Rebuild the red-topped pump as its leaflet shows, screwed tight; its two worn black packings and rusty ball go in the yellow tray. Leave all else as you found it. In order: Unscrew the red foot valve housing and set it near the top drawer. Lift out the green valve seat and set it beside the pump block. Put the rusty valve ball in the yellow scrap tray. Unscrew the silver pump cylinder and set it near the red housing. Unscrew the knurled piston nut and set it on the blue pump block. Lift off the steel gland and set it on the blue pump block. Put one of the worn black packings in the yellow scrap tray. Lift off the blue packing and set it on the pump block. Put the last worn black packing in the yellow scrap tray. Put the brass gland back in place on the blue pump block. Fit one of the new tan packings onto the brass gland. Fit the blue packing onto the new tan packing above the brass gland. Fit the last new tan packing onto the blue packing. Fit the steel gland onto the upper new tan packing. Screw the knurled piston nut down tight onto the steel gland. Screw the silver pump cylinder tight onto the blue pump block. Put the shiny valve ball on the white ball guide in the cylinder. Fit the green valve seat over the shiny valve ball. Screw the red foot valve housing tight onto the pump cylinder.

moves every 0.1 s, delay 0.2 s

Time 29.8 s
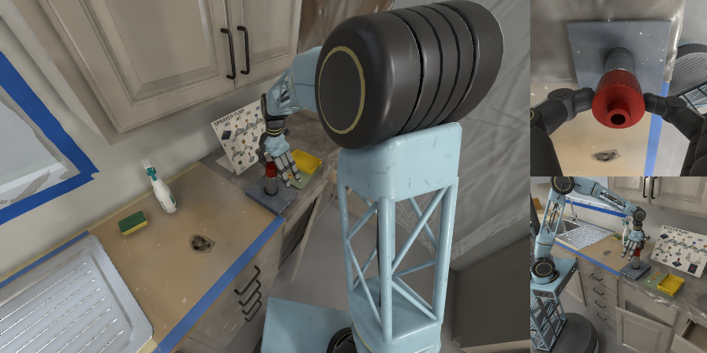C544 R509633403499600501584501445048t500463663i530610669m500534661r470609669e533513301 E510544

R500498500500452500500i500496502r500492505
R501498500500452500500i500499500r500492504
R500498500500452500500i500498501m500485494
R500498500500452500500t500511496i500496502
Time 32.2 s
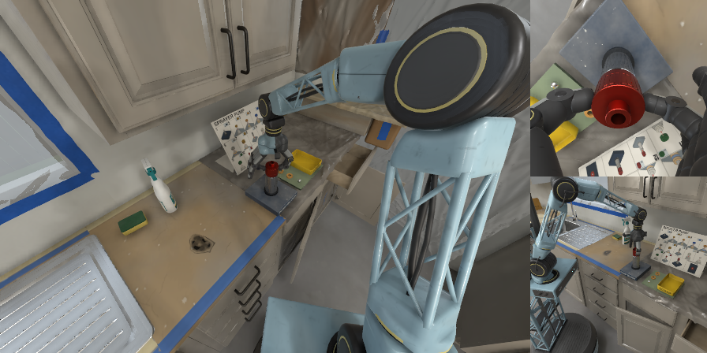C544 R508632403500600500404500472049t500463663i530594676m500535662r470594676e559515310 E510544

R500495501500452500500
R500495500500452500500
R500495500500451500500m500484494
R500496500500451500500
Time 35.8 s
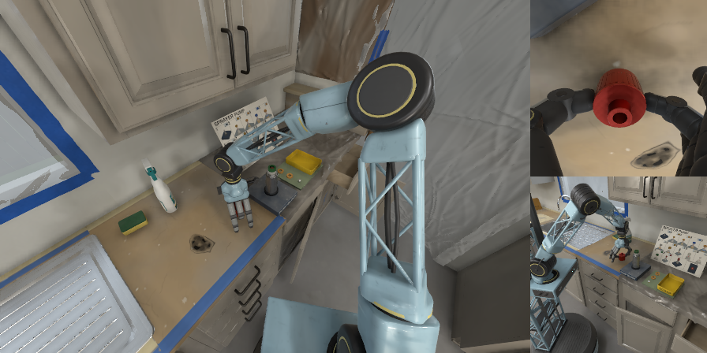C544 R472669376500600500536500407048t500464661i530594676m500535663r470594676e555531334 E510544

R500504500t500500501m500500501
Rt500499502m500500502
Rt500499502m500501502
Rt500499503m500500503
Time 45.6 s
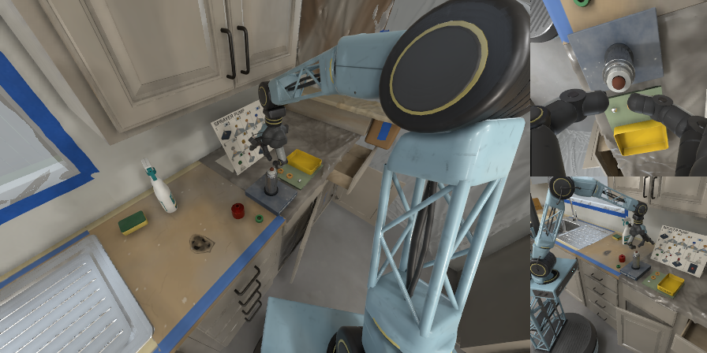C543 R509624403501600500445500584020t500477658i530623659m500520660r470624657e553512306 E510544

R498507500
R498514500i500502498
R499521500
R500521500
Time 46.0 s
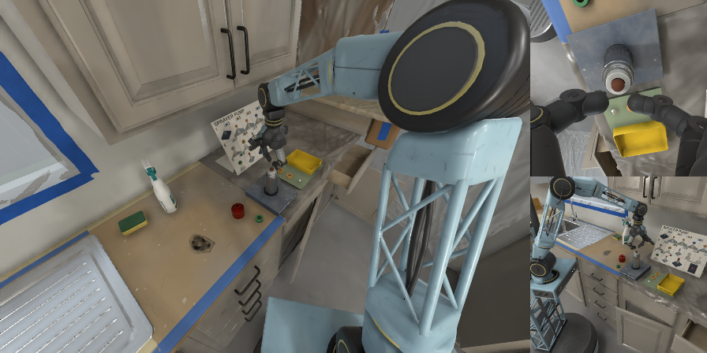C543 R508626403501600500445501584020t500477658i530623659m500520660r470624657e553513307 E510544

R501516500501500501500i500503497
R501509499
R501504499
R500502500
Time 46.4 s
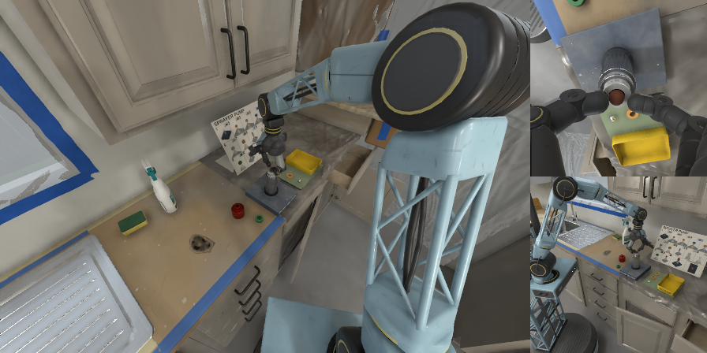C544 R508633403500600500445500584020t500477658i530623659m500520660r470624657e553514309 E510544

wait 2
R500499500m500501501
R500497500t500501501i500502498m500499501
R500497500t500505501m500496501
Rt500505500m500495500
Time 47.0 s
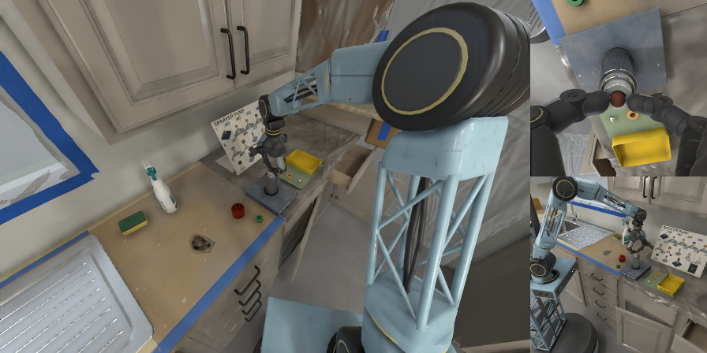C543 R508633403500600501445499583020t500477657i530622659m500520660r470624657e553514309 E510544

R500499500t500505500m500495500
Rt500504500m500494500
Rt500499499m500498499
Rt500501498i500502498m500496497r500499501
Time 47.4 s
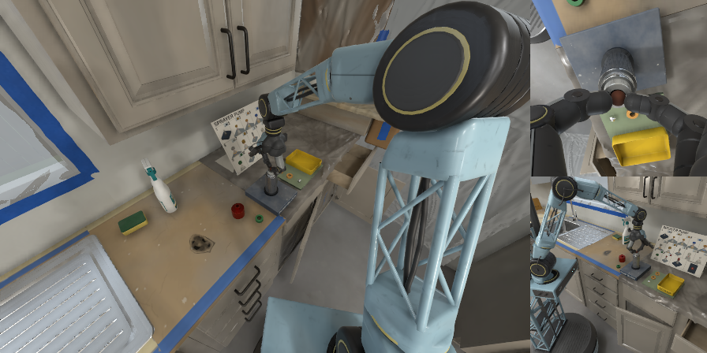C544 R508632403500600501445499583011t500481658i530622660m500516661r470624657e553514308 E510544

Rt500503497i500498502m500493495r500495504
Rt500504497i500494505m500493496r500491508
Rt500506497i500492506m500492496
Ri500491506r500492506
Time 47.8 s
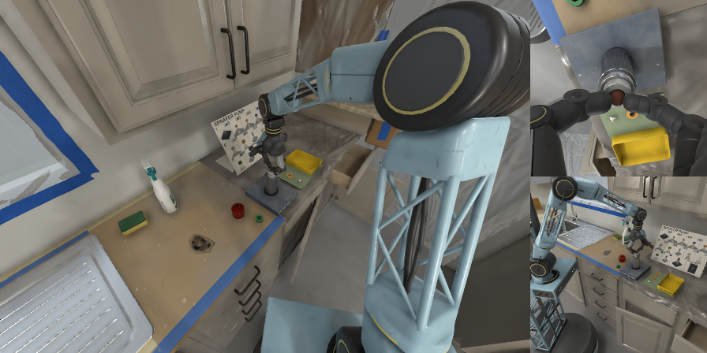C544 R508632403500600501445499583011t500480658i530620662m500515660r470621660e553514308 E510544

Ri500493505r500492506
Ri500492505r500492505
Ri500492505r500493504
hold
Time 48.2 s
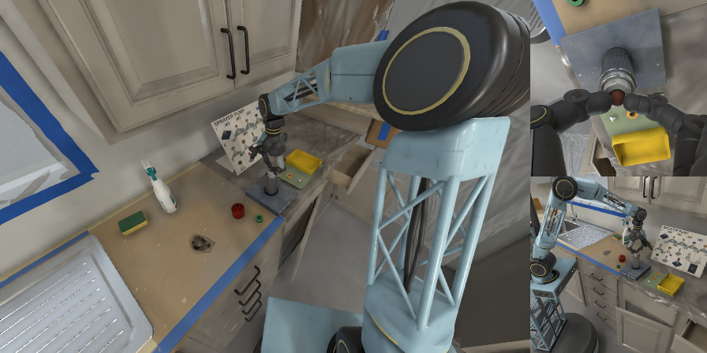C543 R508632403500600501445499583011t500481658i530610669m500515660r470611668e553514308 E510544

R500498500i500495503r500494503
R500497500i500496502r500493504
R500496500r500493504
R501497500
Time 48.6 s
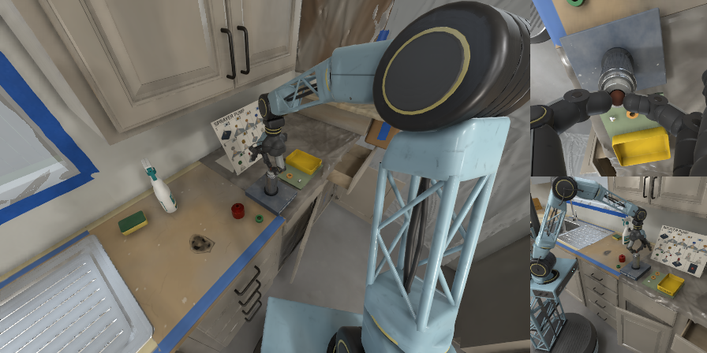C544 R508632403500600501445499583011t500481658i530602673m500515660r470603672e553514308 E510544

R501497500i500498501r500497501
R500496500
R500494500
R502492502500503500500i500498501r500498501
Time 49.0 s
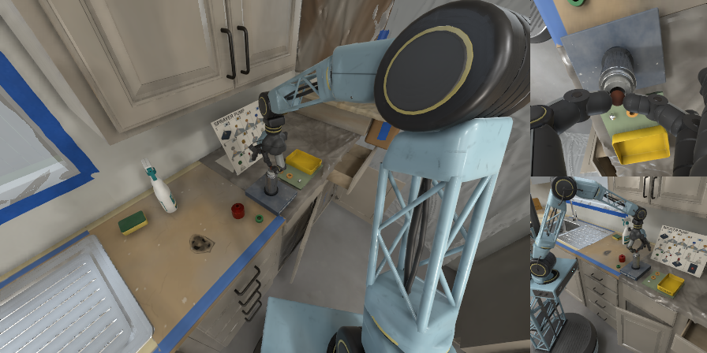C544 R508631403500600501445499584011t500481658i530599675m500515660r470597676e553513308 E510544

R506490505500509500500
R512489513501520500500
R520490521501532501500
R526493528502542501500
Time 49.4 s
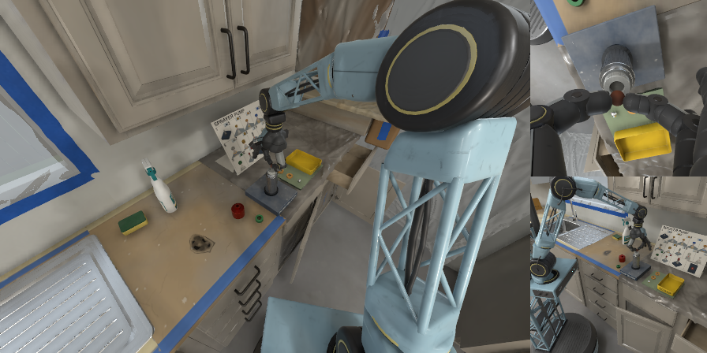C543 R510628405500600501452499588011t500481658i530598676m500515660r470595676e553513307 E510544

R531497533502549500500
R531500534502551500500
R531501535503552499500
R532503534503552499500
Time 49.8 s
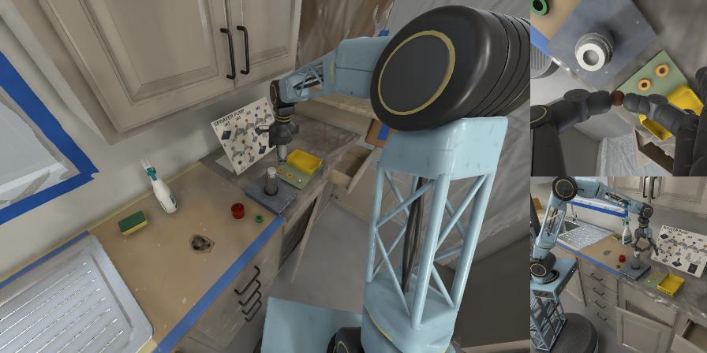C543 R520625416500600503510497599011t500481658i530597676m500515660r470595676e551516312 E510544

R531509534503552498500
R532518535502552498500
R532527535502552497500e492524534
R532532535501552497500e492529538
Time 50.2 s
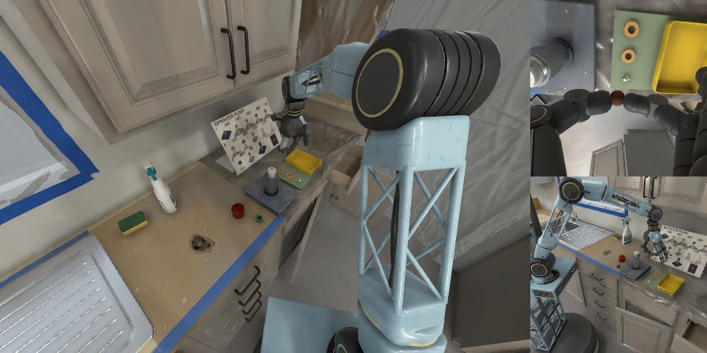C543 R533627430505600505573493568011t500481658i530597676m500515660r470595676e548522321 E510544

R532536535501552497500
R533538537501553497500
R532538536500552497500
R530536533500549497500
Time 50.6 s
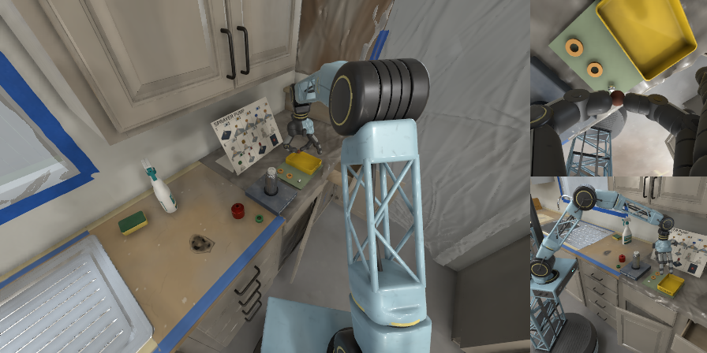C543 R546640444510599500599490502011t500481658i530597676m500515660r470595676e544535338 E510544

R524530526500539498500
R516521517500526499500
R509511509500514499500
hold
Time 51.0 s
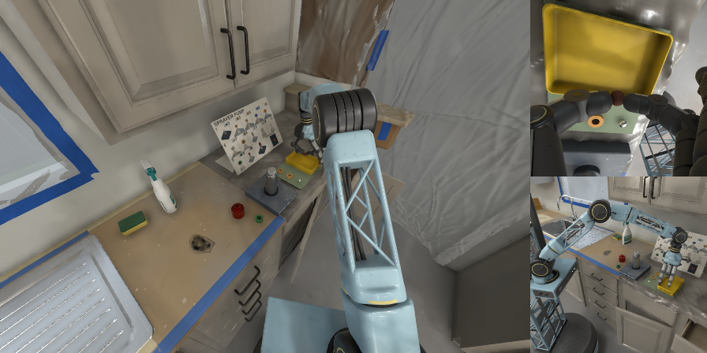C544 R556654456511599492582487444011t500481658i530597676m500515660r470595677e543552352 E510544

hold
R500499499501499500500
hold
hold
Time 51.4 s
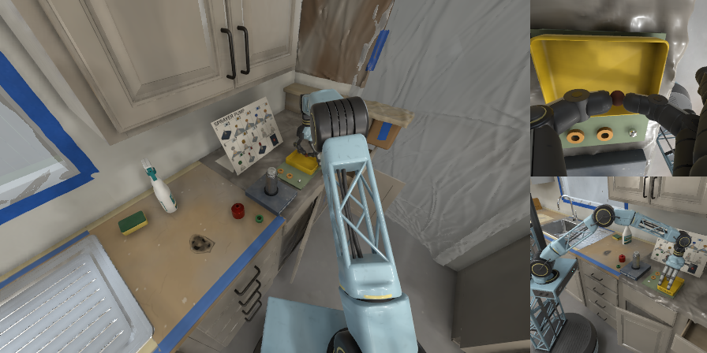C543 R558656458511599491577486438011t500481658i530597676m500515660r470595677e543554353 E510544

R502505499
R504513498
R504524498
R502530499
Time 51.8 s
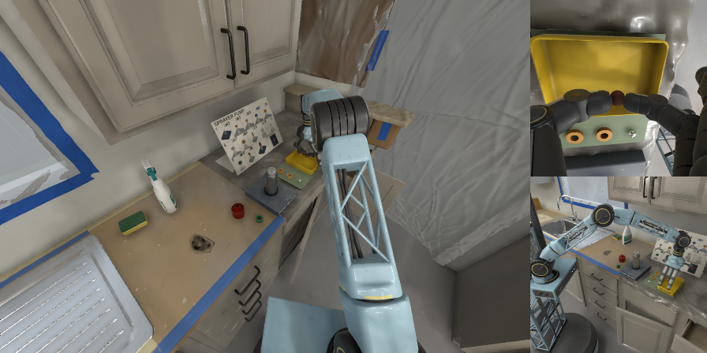C543 R558657458511599492577486438011t500481658i530597676m500515660r470595677e543554353 E510544

R500528499
R500520499t500504498m500494498
R500510500500500500500t500501499m500498499
R500505500t500499500m500501500
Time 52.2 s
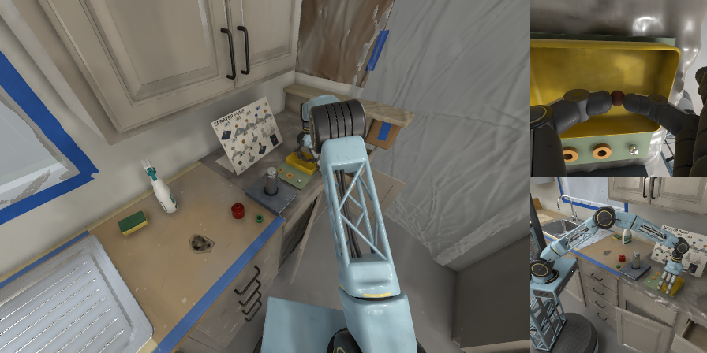C544 R559668457511599491577486438011t500481658i530597676m500515660r470595677e543557355 E510544

hold
Rt500498500m500502500
hold
Rt500496500i500510494m500505500r500511494
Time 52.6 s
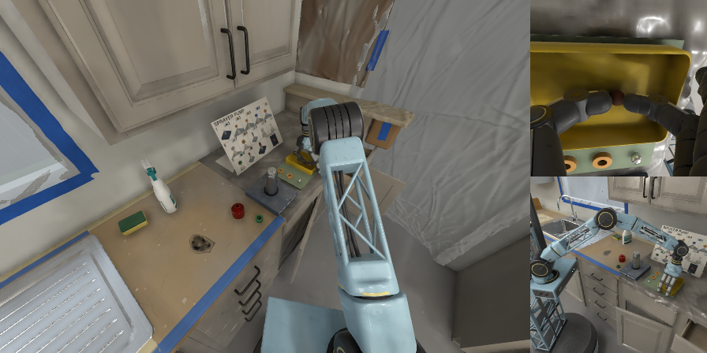C544 R559670457511599491577486438012t500480658i530597676m500516660r470595677e543558356 E510544

Rt500497500i500516490r500517491
Rt500498500i500520487r500520488
R500499500i500516489r500516489
R500494500i500512491r500512490
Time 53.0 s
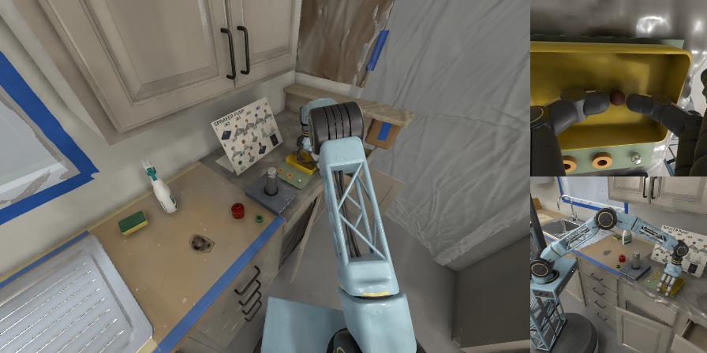C543 R559670457511599491577486438020t500477658i530609669m500520660r470608670e543558356 E510544

R500486500m500501500r500509493
R498474498t500496500i500504497m500504500r500506495
R495463494500502500500t500493500m500508500
R487455485501504501500t500490501m500510500
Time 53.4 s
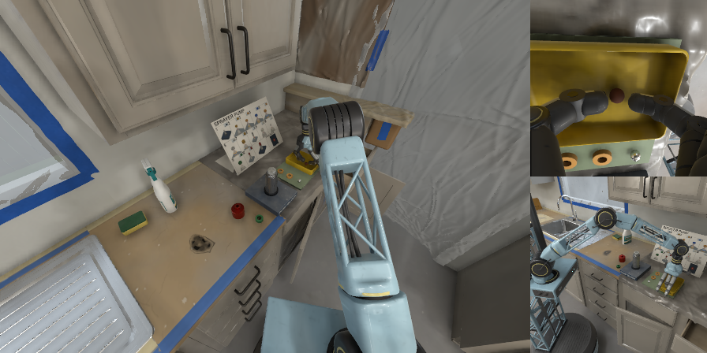C544 R559666457511599492577486438022t500476658i530624658m500521660r470623658e543556355 E510544

R478452476501507501500t500489501i500502498m500511501r500502498
R468451465501510502500t500488507i500502498m500511507r500504497
R460452458501512502500t500489510m500512511
R456453454502514502500t500493509m500508509r500502498e487455451
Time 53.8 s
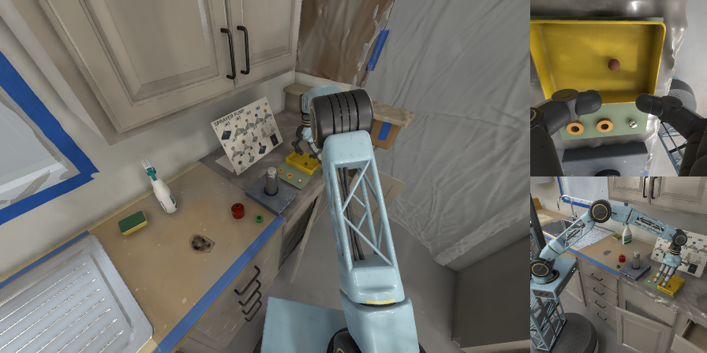C543 R552649450509599493573488433043t500466659i530623659m500533661r470622659e539542343 E510544

R454456452502514502500i500503497
R454466451502514502500t500499502
R454478451501514502500t500499501
R455489452501514502500t500500499
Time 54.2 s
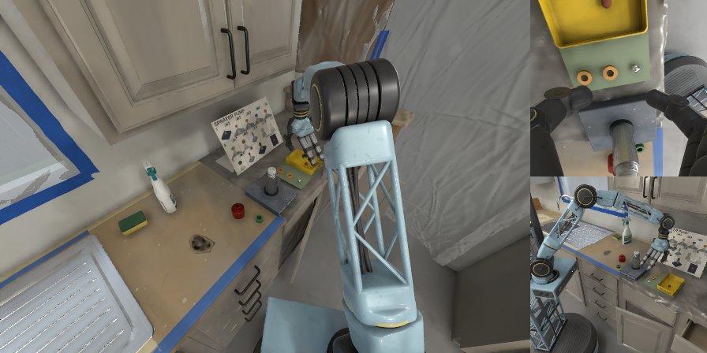C543 R535631432505600495559493420063t500457669i530623659m500543672r470625657e534525323 E510544

R456496453502514502500
R460499457502512502500t500500499
R465499463502510501500t500499500
R476500474501507501500
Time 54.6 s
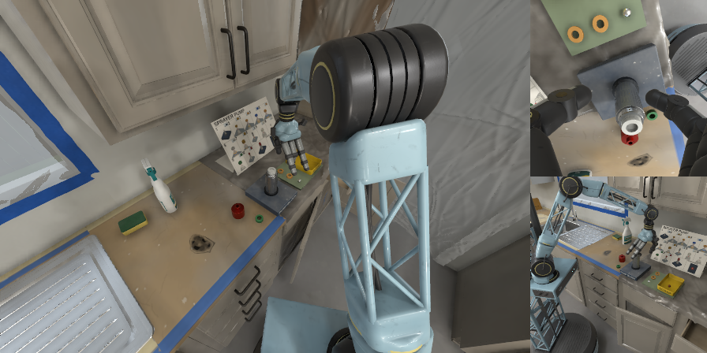C544 R518627413501600499543498410063t500456669i530623659m500543672r470625657e531515305 E510544

R485501483500505501500
R493500492
hold
hold
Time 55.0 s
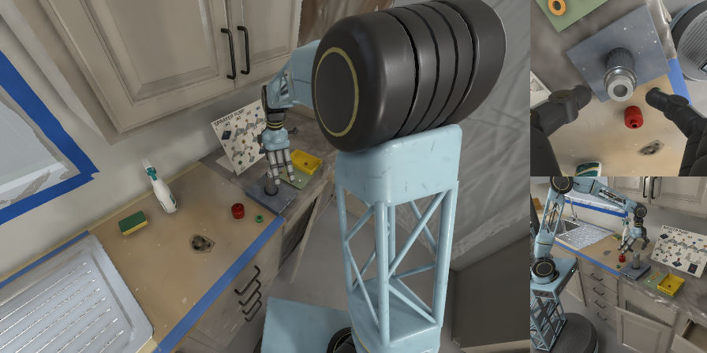C543 R509627403500600500534500406064t500456670i530623659m500543672r470625657e531512299 E510544

hold
R502505501
R502512501
R502523500
